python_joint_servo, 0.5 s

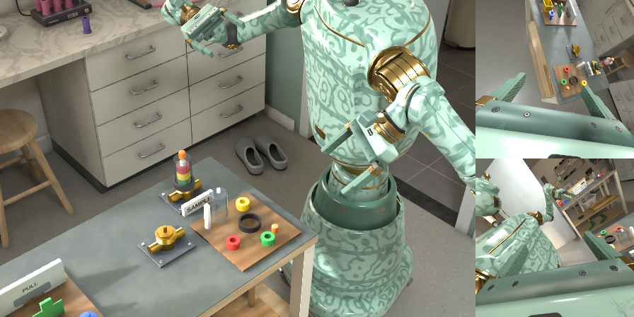R joints 47 44 -14 113 -70 97 -56, 387 -148 364, -33 94 -7, 87 28 -40, 110. L joints -18 61 73 138 -122 113 -16, 358 413 320, 65 -20 -73, -14 -98 14, 110. Torso joints 259. Camera 939 1281 1141, -30 -73 -61, -92 38 -1
right.servo_j([0.825, 0.768, -0.251, 1.975, -1.219, 1.695, -0.969])
right.gripper.move(0.110)
left.servo_j([-0.309, 1.069, 1.274, 2.416, -2.138, 1.978, -0.283])
left.gripper.move(0.110)
torso.move(0.259)

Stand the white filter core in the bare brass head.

right.servo_j([0.823, 0.768, -0.251, 1.974, -1.219, 1.696, -0.972])
left.servo_j([-0.086, 1.013, 0.957, 2.358, -2.169, 1.954, -0.128])
